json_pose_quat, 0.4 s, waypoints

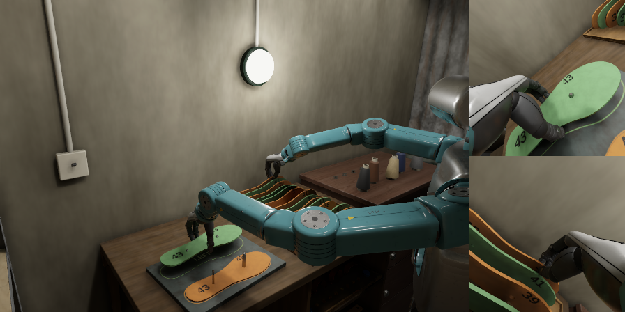R 746 -174 102, 17 -15 -97, 93 -30 21, 1, tips 15 38 124, 24 54 126, 7 54 125. L 697 344 64, 0 -5 -100, -97 25 -1, 65, tips 15 -5 124, 23 -88 125, 6 -83 125. Base. Camera 115 996 614, 55 -78 -30, -81 -58 0
{"right": {"position": [0.746, -0.174, 0.102], "rotation": [0.110, 0.804, 0.583, 0.025], "gripper": 0.001, "thumb": [0.015, 0.038, 0.124], "index": [0.024, 0.054, 0.126], "middle": [0.007, 0.054, 0.125]}, "left": {"position": [0.697, 0.344, 0.064], "rotation": [0.016, 0.611, -0.792, 0.018], "gripper": 0.065, "thumb": [0.015, -0.005, 0.124], "index": [0.023, -0.088, 0.125], "middle": [0.006, -0.083, 0.125]}, "base": [0.000, 0.000, 0.000]}

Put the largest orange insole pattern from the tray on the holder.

{"right": {"position": [0.745, -0.174, 0.108], "gripper": 0.000, "thumb": [0.017, 0.056, 0.118], "index": [0.021, 0.044, 0.122], "middle": [0.006, 0.047, 0.121]}, "left": {"position": [0.697, 0.344, 0.062], "gripper": 0.051, "thumb": [0.016, -0.021, 0.124], "index": [0.023, -0.080, 0.125], "middle": [0.006, -0.076, 0.124]}}
